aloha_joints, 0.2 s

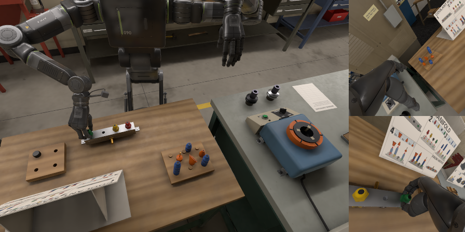R joints 80 51 -105 113 -145 66 -91, 469 -212 902, 0 1 -100, 99 -15 0, 20, tips 15 30 124, 23 64 125, 6 65 125, -10 43 56, -22 42 51. L joints 105 86 -65 128 91 -93 41, 334 351 1223, 0 0 -100, -100 0 0, 96, tips 15 12 123, 21 -106 124, 4 -106 125, -13 -107 122, -28 -104 102. Torso joints 361. Base. Camera 967 97 1640, -62 9 -78, 7 100 6
[1.840, 1.504, -1.140, 2.227, 1.582, -1.626, 0.718, 1.00, 0.015, 0.012, 0.123, 0.021, -0.106, 0.124, 0.004, -0.106, 0.125, -0.013, -0.107, 0.122, -0.028, -0.104, 0.102, 1.398, 0.890, -1.837, 1.975, -2.529, 1.144, -1.580, 0.20, 0.015, 0.030, 0.124, 0.023, 0.064, 0.125, 0.006, 0.065, 0.125, -0.010, 0.043, 0.056, -0.022, 0.042, 0.051, 0.361, 0.000, 0.000, 0.000]

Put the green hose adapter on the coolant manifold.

[1.840, 1.503, -1.141, 2.227, 1.582, -1.626, 0.718, 1.00, 0.015, 0.012, 0.123, 0.021, -0.106, 0.124, 0.004, -0.106, 0.125, -0.013, -0.107, 0.122, -0.028, -0.104, 0.102, 1.334, 0.719, -1.745, 1.891, -2.456, 1.573, -1.136, 0.05, 0.019, 0.052, 0.116, 0.022, 0.054, 0.122, 0.006, 0.055, 0.121, -0.011, 0.043, 0.056, -0.022, 0.041, 0.052, 0.361, 0.000, 0.000, 0.000]
